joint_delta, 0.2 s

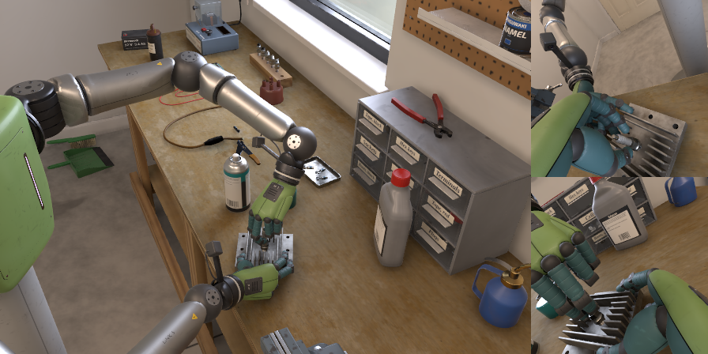R joints 57 20 -86 89 9 -16 128, 539 170 35, -11 91 -40, 99 12 1, 79, tips 15 2 124, 24 96 126, 7 96 125, -10 43 56, -22 42 51. L joints 91 43 -104 76 132 -77 -95, 536 213 69, 0 0 -100, 49 87 0, 17, tips 15 -31 124, 23 -63 126, 7 -63 125, -10 -41 64, -22 -39 58. Camera 682 -644 887, -13 79 -60, 99 16 -1

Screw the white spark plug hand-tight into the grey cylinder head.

R501499499499502500500485t501511501i500495500m498495500r500499500l500500500 L522579474614466691747500t500499500i501501500m500501500r500501501l500500501
